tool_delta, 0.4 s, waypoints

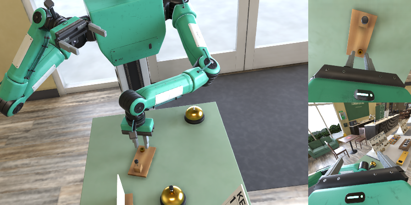R -258 425 856, 78 17 -60, -61 2 -79, 110. L -151 835 781, 0 100 0, -98 0 22, 29. Camera 878, -8 63 77, 99 12 0

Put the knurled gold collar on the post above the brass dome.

R500500500500500500500 L501501503499500500500
